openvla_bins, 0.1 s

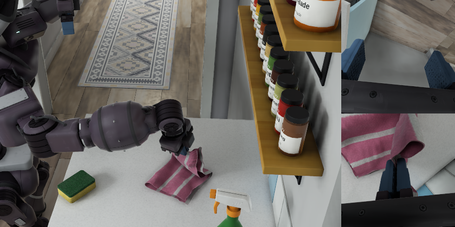R 30 102 1335, 19 56 81, 46 -78 43, 3. L -365 -317 1643, -1 81 59, -20 -58 79, 94. Camera 990, 1 -81 -59

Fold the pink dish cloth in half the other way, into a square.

123 140 128 135 129 125 0 128 128 128 128 128 128 255
